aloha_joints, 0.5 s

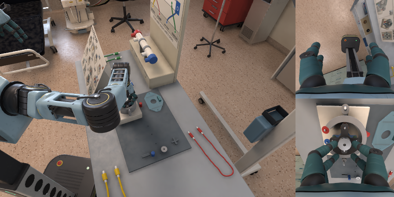R joints 46 111 -62 120 -84 70 -111, 314 -471 117, 0 0 -100, 54 -84 0, 31, tips 19 -24 131, 19 24 131, -19 23 131, -19 -23 131. L joints 105 35 -72 94 -75 115 -26, 446 138 356, 0 0 -100, 0 -100 0, 112, tips 19 66 131, 19 -66 131, -19 -66 131, -19 66 131. Torso joints 736. Base. Camera -233 -677 848, 62 10 -78, 16 -99 0
[1.830, 0.616, -1.265, 1.641, -1.305, 2.000, -0.455, 1.00, 0.019, 0.066, 0.131, 0.019, -0.066, 0.131, -0.019, -0.066, 0.131, -0.019, 0.066, 0.131, 0.800, 1.943, -1.085, 2.096, -1.464, 1.230, -1.936, 0.28, 0.019, -0.024, 0.131, 0.019, 0.024, 0.131, -0.019, 0.023, 0.131, -0.019, -0.023, 0.131, 0.736, 0.000, 0.000, 0.000]

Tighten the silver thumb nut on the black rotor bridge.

[1.829, 0.618, -1.265, 1.643, -1.306, 2.000, -0.454, 1.00, 0.019, 0.066, 0.131, 0.019, -0.066, 0.131, -0.019, -0.066, 0.131, -0.019, 0.066, 0.131, 0.801, 1.889, -1.065, 2.029, -1.471, 1.266, -2.835, 0.28, 0.019, -0.024, 0.131, 0.019, 0.024, 0.131, -0.019, 0.024, 0.131, -0.019, -0.023, 0.131, 0.737, 0.000, 0.000, 0.000]
